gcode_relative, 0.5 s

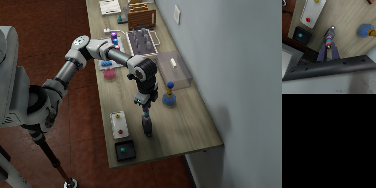R 662 15 161, 0 1 -100, 67 74 1, 15. Camera 521 -637 1020, 12 64 -76, 98 -21 -3

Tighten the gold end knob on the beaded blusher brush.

G91 G1 X0.0 Y0.1 Z0.0 A-0.1 B0.0 C-0.4 S30.4
